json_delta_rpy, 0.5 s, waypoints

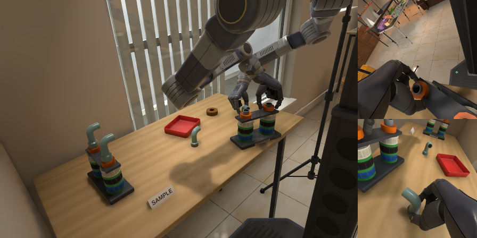R 366 -198 29, -36 6 -93, 17 99 0, 9, tips 15 30 124, 16 62 126, 7 45 64, -10 42 57, -21 41 52. L 202 -127 136, 0 0 -100, 76 65 0, 27, tips 15 -18 125, 15 -75 125, 6 -45 64, -10 -43 57, -22 -41 52. Base. Camera -208 634 534, 70 -54 -46, -65 -76 -9

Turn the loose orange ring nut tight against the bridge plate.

{"right": {"position": {"x": -0.1, "y": -0.1, "z": 0.1}, "grip": 0.00, "thumb": {"thumb_x": 1.0, "thumb_y": 8.4, "thumb_z": -2.1}, "index": {"index_x": 1.5, "index_y": -7.6, "index_z": -2.5}, "middle": {"middle_x": -0.1, "middle_y": -0.5, "middle_z": 0.3}, "ring": {"ring_x": -0.2, "ring_y": 0.2, "ring_z": -0.2}, "little": {"little_x": 0.4, "little_y": 0.0, "little_z": -0.1}}, "left": {"position": {"x": 6.6, "y": 4.6, "z": -1.7}, "grip": 0.56, "thumb": {"thumb_x": -0.1, "thumb_y": 18.6, "thumb_z": 0.0}, "index": {"index_x": 0.0, "index_y": -17.6, "index_z": 0.0}, "middle": {"middle_x": 0.0, "middle_y": 0.8, "middle_z": 9.3}, "ring": {"ring_x": 0.1, "ring_y": 2.3, "ring_z": 8.0}, "little": {"little_x": 0.5, "little_y": 1.5, "little_z": 4.7}}, "base": {"forward": 0.0, "left": -0.1, "turn_left": 0.0}}
